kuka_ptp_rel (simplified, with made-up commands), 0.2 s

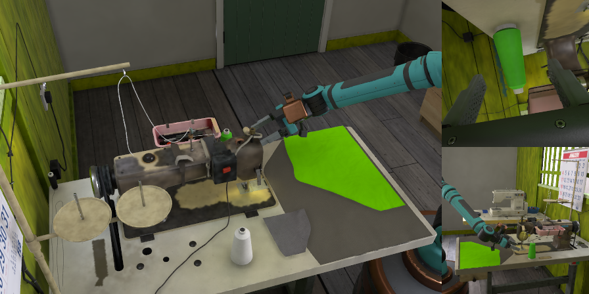R joints -6 1 123 89 40 -113, 720 209 93, 55 70 -45, -78 62 0, 74. Camera 111 1227 1077, 45 -60 -66, -80 -60 -1

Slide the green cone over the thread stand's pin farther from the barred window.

PTP_REL {A1 0.16, A2 0.46, A3 -0.09, A4 0.81, A5 0.44, A6 -0.96}
